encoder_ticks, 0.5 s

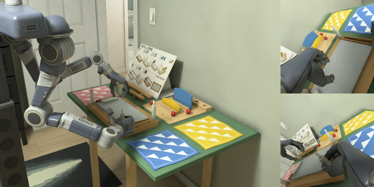R joints 58 -19 -7 86 83 -74 -31, 389 -195 101, 42 87 -25, 91 -42 3, 17, tips 17 33 124, 20 65 125, 4 64 126, -12 61 121, -27 61 109. L joints -15 25 -12 85 13 -73 -13, 508 -28 142, 0 0 -100, -76 65 0, 40, tips 15 -19 124, 21 -75 125, 4 -74 125, -12 -75 122, -28 -77 109. Torso joints 631. Base. Camera -405 -1185 783, 62 67 -40, 73 -68 0
2704,1831,1967,3028,2988,1209,1693,17,17,33,124,20,65,125,4,64,126,-12,61,121,-27,61,109,1876,2329,1914,3020,2195,1213,1905,40,15,-19,124,21,-75,125,4,-74,125,-12,-75,122,-28,-77,109,631,0,0,2048

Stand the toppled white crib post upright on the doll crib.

2704,1832,1968,3026,2988,1207,1692,24,17,29,123,20,69,125,4,69,126,-12,65,121,-27,66,109,1876,2329,1914,3021,2195,1213,1905,40,15,-19,124,21,-74,125,4,-75,125,-12,-75,122,-27,-77,109,631,0,0,2048
